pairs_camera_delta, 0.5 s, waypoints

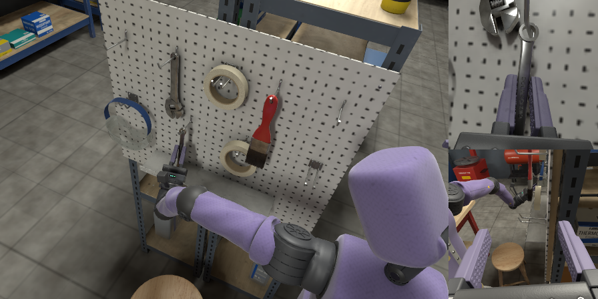R 490 16 690, -97 -20 15, 25 -69 68, 68. L -131 1 963, 21 -96 18, 98 21 -3, 12. Camera 824, 11 -70 -70

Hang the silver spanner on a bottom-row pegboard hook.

R: position x=+0 y=-1 z=+1 rotation rx=+0.0 ry=-0.1 rz=+0.0 | L: position x=+1 y=+0 z=+3 rotation rx=-0.3 ry=+0.0 rz=-0.1 grip=+18
